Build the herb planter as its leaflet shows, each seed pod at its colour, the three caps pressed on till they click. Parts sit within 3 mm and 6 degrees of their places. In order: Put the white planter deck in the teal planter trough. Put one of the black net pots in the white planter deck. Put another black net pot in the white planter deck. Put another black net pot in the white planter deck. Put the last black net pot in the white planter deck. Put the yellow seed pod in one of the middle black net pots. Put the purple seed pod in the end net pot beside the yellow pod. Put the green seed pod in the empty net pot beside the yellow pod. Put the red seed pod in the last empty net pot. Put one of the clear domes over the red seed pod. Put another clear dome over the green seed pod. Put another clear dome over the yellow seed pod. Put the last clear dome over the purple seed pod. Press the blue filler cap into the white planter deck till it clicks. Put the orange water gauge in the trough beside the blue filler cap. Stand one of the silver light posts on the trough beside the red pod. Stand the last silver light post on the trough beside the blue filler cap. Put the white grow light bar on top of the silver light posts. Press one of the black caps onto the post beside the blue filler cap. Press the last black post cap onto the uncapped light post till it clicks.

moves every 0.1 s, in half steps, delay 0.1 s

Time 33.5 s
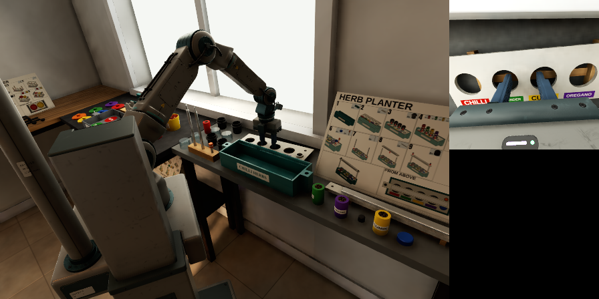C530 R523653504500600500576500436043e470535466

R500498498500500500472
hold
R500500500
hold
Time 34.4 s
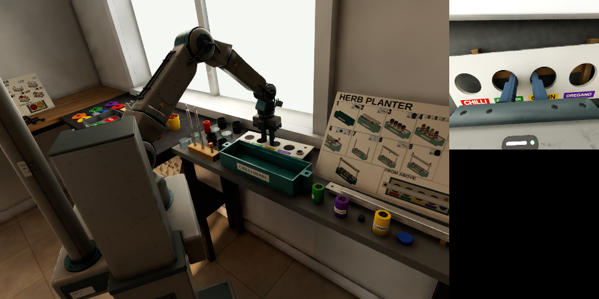C530 R523647504500600500576500435024e469532464

R480416446500506500500
R472434423500506500500
R466462405
R461484398498504500500
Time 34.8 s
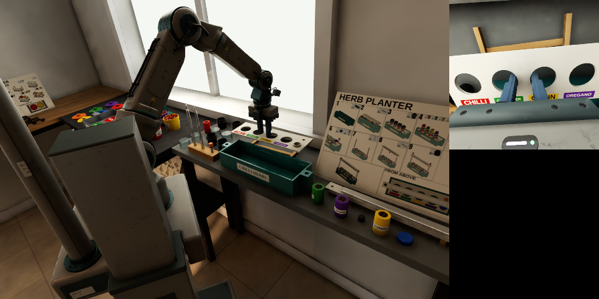C530 R518632491500600501574500433024e463518455

R461500398498506500500
R466506405
R475514430
R485518457498502502500
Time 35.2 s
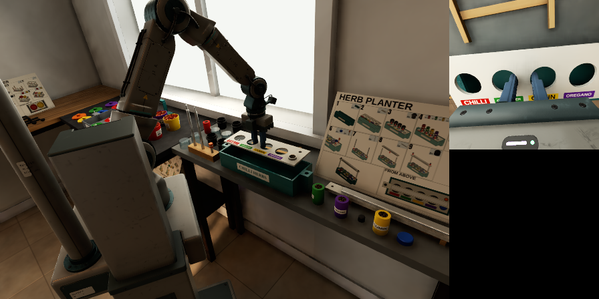C530 R510632469500600500572500431024e459507443

R492520481
R499518494
hold
hold
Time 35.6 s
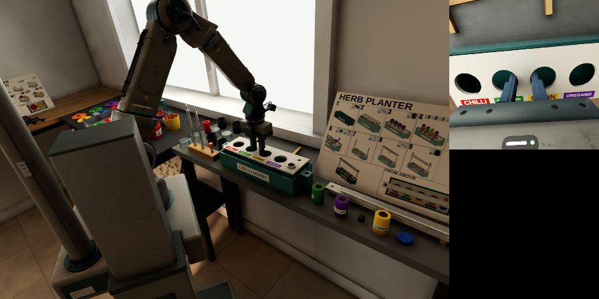C530 R509636467499600499571500430024e460508443

hold
hold
R496506498
R491512495
R493516495
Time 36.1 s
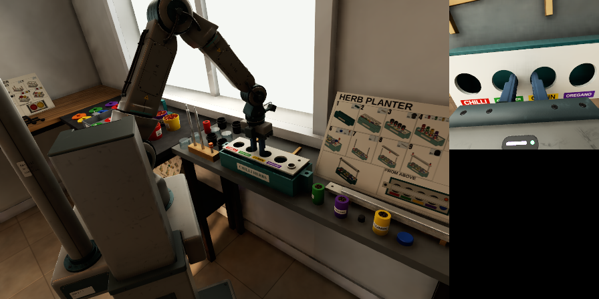C530 R509636467499600499571500430024e460508443

R498514498
R500514500
R500512502
R500508500
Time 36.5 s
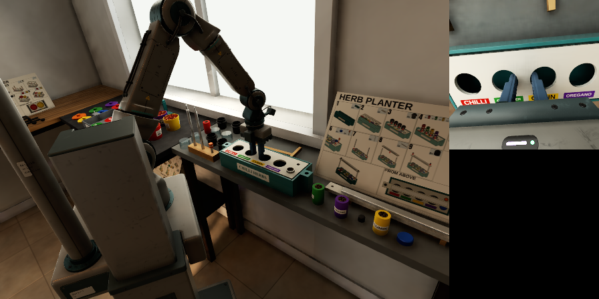C530 R508640466499600499571500430024e462510445

R500502500
R498500500500500500500
hold
R500500500500500500515
hold
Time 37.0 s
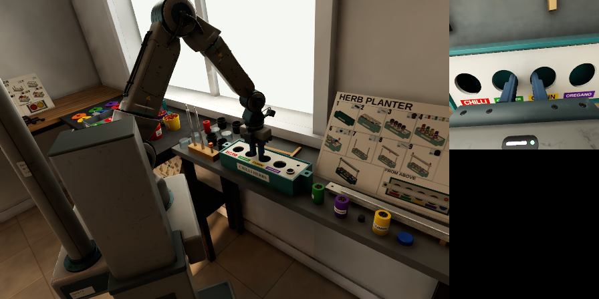C530 R508641466500600499571500430024e462510445

hold
hold
R498498500
R498484500
R498466502500502500500
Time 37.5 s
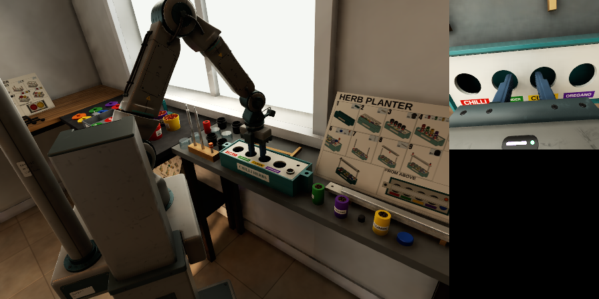C530 R508641466500600499571500430039e462510445

R488446515500510500500
R476436535500520500503
R458442557500524500500
R445458572500526500503
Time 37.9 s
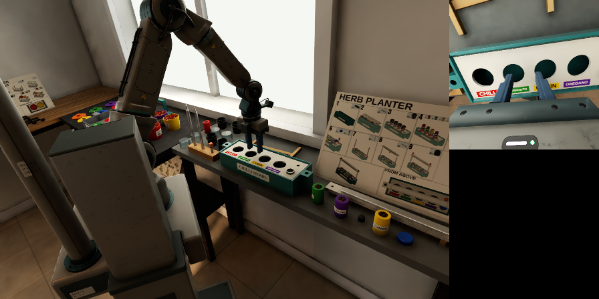C530 R505629471500600500564500423042e452504443

R438474581500526500500
R439482585500526500500
R437490587500526500500
R437496587500526500503
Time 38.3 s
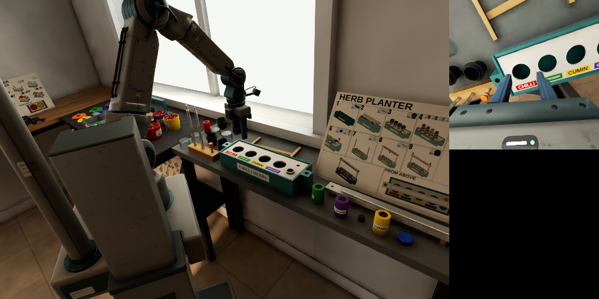C530 R492623488500600500548499412044e441504449

R435500585500526502500
R437502585502526502500
R437506585502528500500
R437510587500528500503
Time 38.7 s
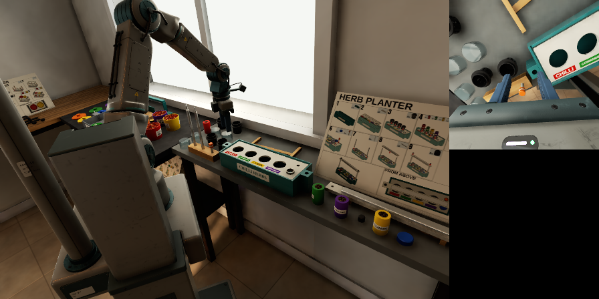C530 R480623504500600500533500406047e436507455

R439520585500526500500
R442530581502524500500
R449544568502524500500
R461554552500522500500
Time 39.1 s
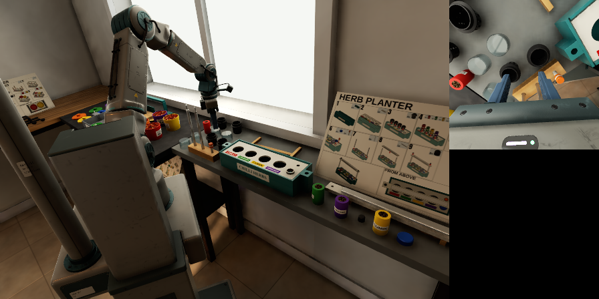C530 R466629524500600500511500401050e426517468

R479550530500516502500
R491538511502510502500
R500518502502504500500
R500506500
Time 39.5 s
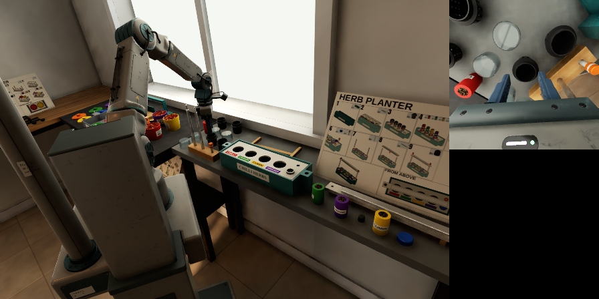C530 R462638529500600500501500400050e425522473

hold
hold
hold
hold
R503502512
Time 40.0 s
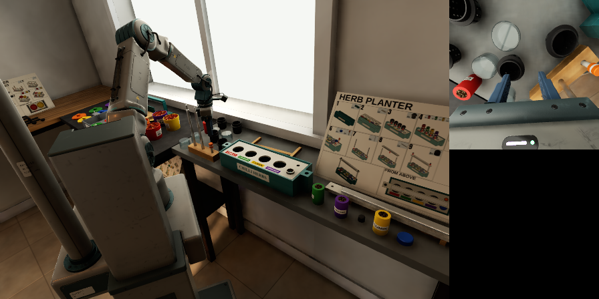C530 R462638530500600500501500400050e425522473

R508506523
R511514531
R509520529
R506520519
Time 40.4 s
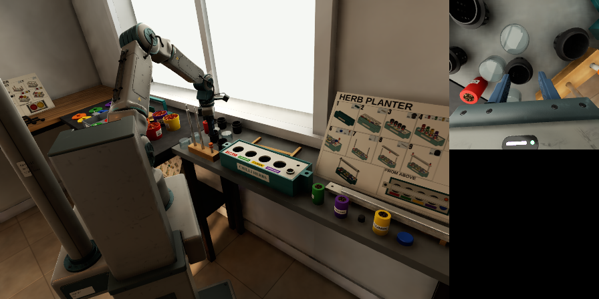C530 R463640534500600500501500400050e426526476

R503518508
R500510500
hold
R500500500
